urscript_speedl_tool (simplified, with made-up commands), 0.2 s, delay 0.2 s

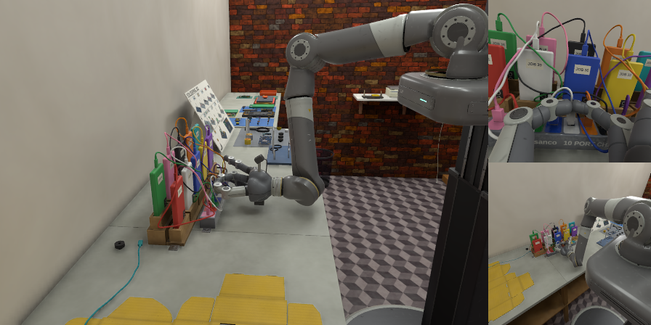R -95 460 1073, -99 -1 16, 16 -7 99, 0, tips 0 -8 158, 30 126 155, 0 12 161, -30 120 161. Base. Camera 1338, 0 34 94, 100 1 0

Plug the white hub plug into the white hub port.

speedl(in_tool([-0.013, 0.009, -0.010, -0.01, 0.01, -0.01]), a=5)
rq_move(254)
set_thumb([0.000, 0.000, 0.000])
set_index([0.000, 0.000, 0.000])
set_middle([0.000, 0.000, 0.000])
set_ring([0.000, 0.010, -0.010])
set_base([0.000, 0.000, 0.00])
